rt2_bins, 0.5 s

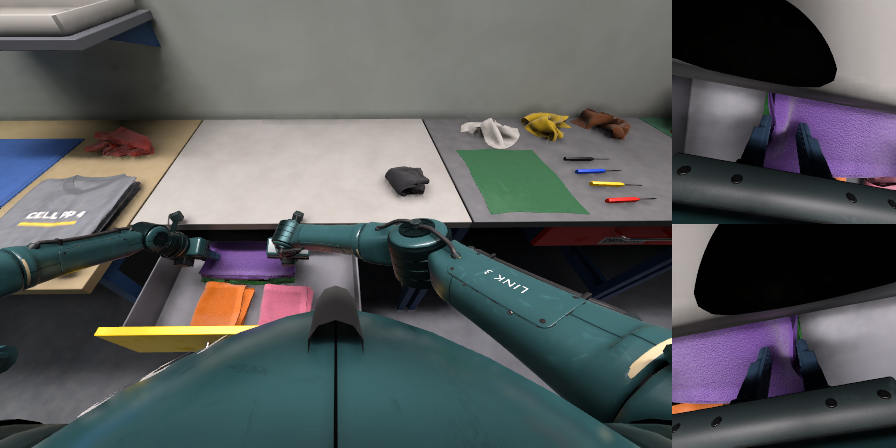R 502 143 680, 32 17 -93, 6 -98 -16, 30. L 500 382 682, 32 -18 -93, -5 -98 17, 30. Base. Head 0 50. Camera 106 0 1308, 64 0 -77, 0 -100 0

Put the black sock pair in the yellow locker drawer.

0 128 111 130 120 128 124 176 128 144 129 137 128 131 170 128 128 128 128 128
